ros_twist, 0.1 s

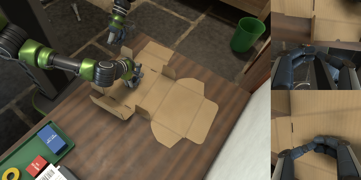R 547 57 8, 26 36 -90, 10 -93 -34, 0, tips 0 -7 128, 12 3 130, -12 1 125. L 383 136 71, 1 -17 -99, -1 -99 17, 3, tips 0 10 129, 12 -10 131, -12 -10 130. Base. Camera 799 -376 745, -27 44 -86, 85 53 1

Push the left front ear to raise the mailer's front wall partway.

right_twist: {linear: {x: 0.000, y: 0.000, z: 0.000}, angular: {x: 0.00, y: 0.00, z: 0.00}}
right_gripper: {position: 0.000}
right_thumb: {thumb_x: 0.000, thumb_y: 0.000, thumb_z: 0.000}
right_index: {index_x: 0.000, index_y: 0.000, index_z: 0.000}
right_middle: {middle_x: 0.000, middle_y: 0.000, middle_z: 0.000}
left_twist: {linear: {x: -0.018, y: -0.004, z: -0.009}, angular: {x: 0.12, y: 0.02, z: 0.01}}
left_gripper: {position: 0.000}
left_thumb: {thumb_x: 0.000, thumb_y: -0.019, thumb_z: -0.003}
left_index: {index_x: 0.000, index_y: 0.015, index_z: 0.001}
left_middle: {middle_x: 0.000, middle_y: 0.017, middle_z: 0.001}
cmd_vel: {linear: {x: 0.000, y: 0.000}, angular: {z: 0.00}}
